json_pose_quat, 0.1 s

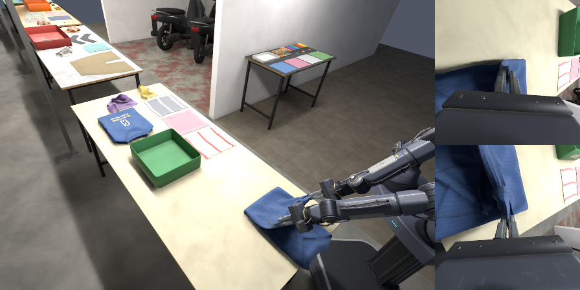R 531 -64 147, 55 -28 -79, 37 -76 53, 4. L 711 77 147, 55 -28 -79, 38 -76 53, 7. Base. Camera 1069 649 1045, -6 -76 -64, -100 1 8
{"right": {"position": [0.531, -0.064, 0.147], "rotation": [0.224, 0.908, 0.264, 0.236], "gripper": 0.004}, "left": {"position": [0.711, 0.077, 0.147], "rotation": [0.223, 0.908, 0.264, 0.235], "gripper": 0.007}, "base": [0.000, 0.000, 0.000]}

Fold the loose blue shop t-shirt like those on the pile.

{"right": {"position": [0.525, -0.057, 0.139], "rotation": [0.235, 0.906, 0.261, 0.237], "gripper": 0.000}, "left": {"position": [0.706, 0.085, 0.140], "rotation": [0.234, 0.907, 0.261, 0.235], "gripper": 0.006}}
